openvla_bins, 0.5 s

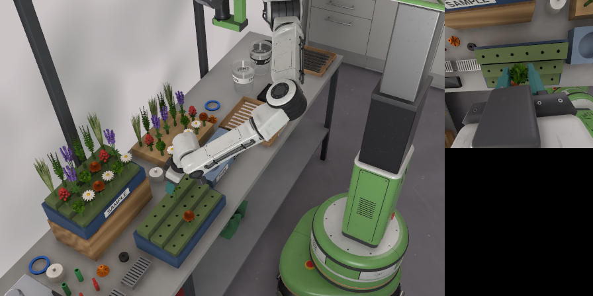R -167 126 1643, -27 58 77, 42 -65 63, 38. Base. Camera 2192, -5 -71 -70

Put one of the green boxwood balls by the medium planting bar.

127 152 127 127 121 121 97 128 128 128
